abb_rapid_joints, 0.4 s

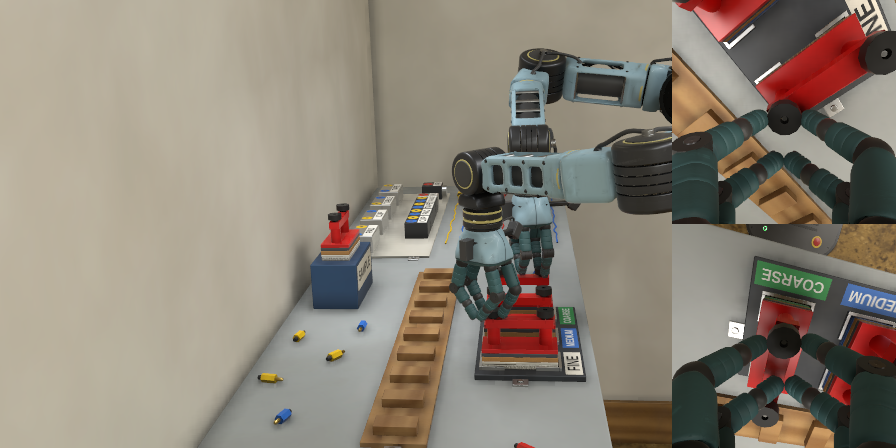R joints 100 12 -107 105 -84 73 167, 371 23 102, 0 -1 -100, -23 97 -1, 24, tips 18 -20 131, 19 20 131, -19 8 127, -19 -8 127. L joints 86 62 -93 111 -94 84 -167, 444 254 103, 0 0 -100, -80 60 0, 23, tips 19 20 131, 19 -19 131, -19 -8 128, -19 8 128. Torso joints 741. Base. Camera 387 1659 596, 19 -95 -24, -98 -18 -6
T_ROB_R: MoveAbsJ [100.5,12.3,-107.4,104.9,-83.6,73.2,166.6], vmax, fine, tool0;
T_ROB_R: g_MoveTo 24.1;
T_ROB_R: Set_thumb [17.7,-19.9,131.0];
T_ROB_R: Set_index [18.6,20.4,131.2];
T_ROB_R: Set_middle [-18.6,8.1,127.0];
T_ROB_R: Set_ring [-18.6,-8.0,127.0];
T_ROB_L: MoveAbsJ [86.1,62.0,-93.3,111.3,-94.4,84.3,-167.2], vmax, fine, tool0;
T_ROB_L: g_MoveTo 22.9;
T_ROB_L: Set_thumb [18.8,19.8,131.1];
T_ROB_L: Set_index [18.6,-19.4,130.8];
T_ROB_L: Set_middle [-18.6,-7.6,127.6];
T_ROB_L: Set_ring [-18.6,7.7,127.6];
Set_torso [740.6];
Set_base [0.0,0.0,0.0];

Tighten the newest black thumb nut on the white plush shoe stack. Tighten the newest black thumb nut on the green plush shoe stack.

T_ROB_R: MoveAbsJ [99.4,11.0,-106.0,104.7,-84.7,74.0,138.2], vmax, fine, tool0;
T_ROB_R: g_MoveTo 34.7;
T_ROB_R: Set_thumb [18.1,-24.6,131.0];
T_ROB_R: Set_index [18.6,24.5,131.2];
T_ROB_R: Set_middle [-18.6,22.5,130.6];
T_ROB_R: Set_ring [-18.6,-22.5,130.7];
T_ROB_L: MoveAbsJ [85.0,64.2,-92.2,113.9,-94.9,84.7,-135.6], vmax, fine, tool0;
T_ROB_L: g_MoveTo 35.1;
T_ROB_L: Set_thumb [18.8,24.7,131.0];
T_ROB_L: Set_index [18.6,-25.0,130.8];
T_ROB_L: Set_middle [-18.6,-22.8,130.9];
T_ROB_L: Set_ring [-18.6,23.0,130.8];
Set_base [0.1,-0.2,0.0];
